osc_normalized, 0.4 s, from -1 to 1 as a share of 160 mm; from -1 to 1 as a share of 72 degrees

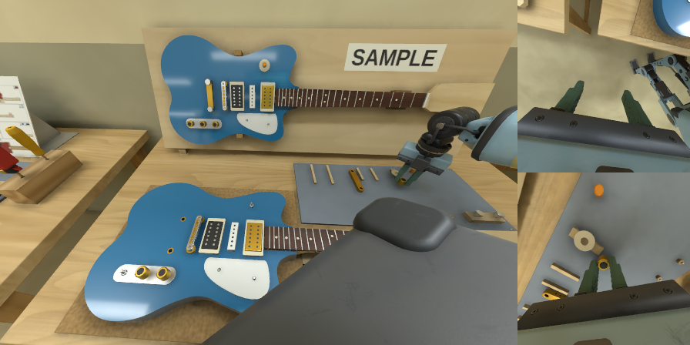R 263 -663 877, -1 0 -100, -96 -26 1, 20. L 354 399 1031, 0 0 -100, -59 -81 0, 70. Base. Head -32 45. Camera 187 -43 1303, 60 -37 -71, -53 -85 0

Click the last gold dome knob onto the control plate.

[0.038, 0.149, 0.382, -0.001, -0.003, -0.010, 0.80, 0.000, 0.000, 0.000, 0.000, 0.000, 0.000, -0.26, 0.000, 0.000, 0.000, 0.000, 0.000]
